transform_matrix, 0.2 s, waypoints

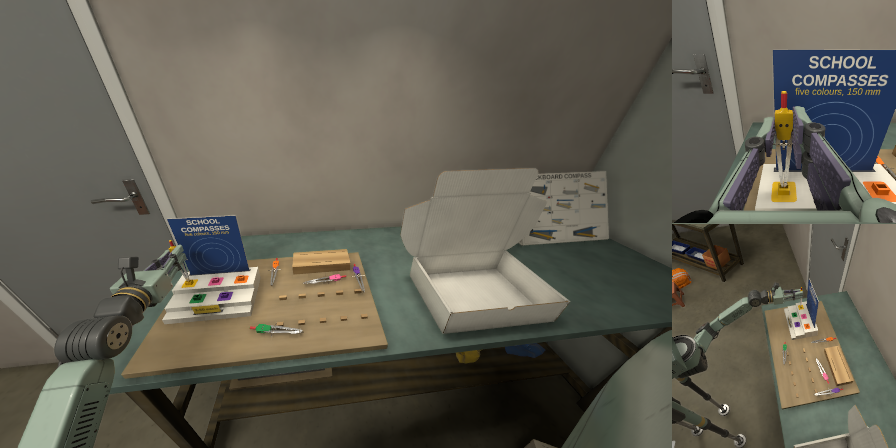R 868 79 188, 90 -42 -5, -42 -91 0, 19. Base. Camera 233 -47 567, 73 -45 -51, -52 -85 0
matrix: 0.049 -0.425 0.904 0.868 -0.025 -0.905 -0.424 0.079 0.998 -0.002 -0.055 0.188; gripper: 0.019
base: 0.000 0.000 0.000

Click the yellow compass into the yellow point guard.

matrix: 0.048 -0.425 0.904 0.868 -0.025 -0.905 -0.424 0.079 0.999 -0.002 -0.055 0.183; gripper: 0.000
